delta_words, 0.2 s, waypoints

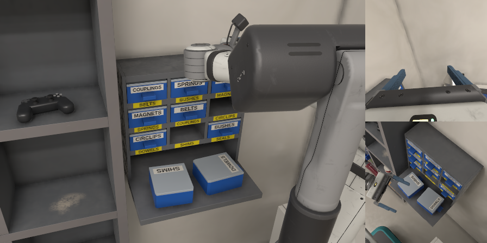R 220 269 807, 78 7 62, 61 15 -78, 110. Base. Camera 868, 2 51 86, 100 -3 0

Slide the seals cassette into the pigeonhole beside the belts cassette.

R down 24 B501500500
